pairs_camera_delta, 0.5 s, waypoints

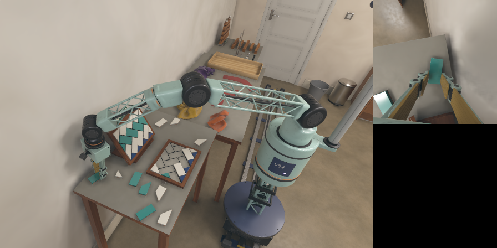R -462 257 1258, -15 72 68, -74 -54 41, 41. Base. Camera 1084, 10 -76 -65

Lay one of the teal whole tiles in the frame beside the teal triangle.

position x=+22 y=-23 z=-20 rotation rx=-0.1 ry=+0.3 rz=-0.3 grip=-7 | base forward=+0 left=+0 turn_left=+0.0
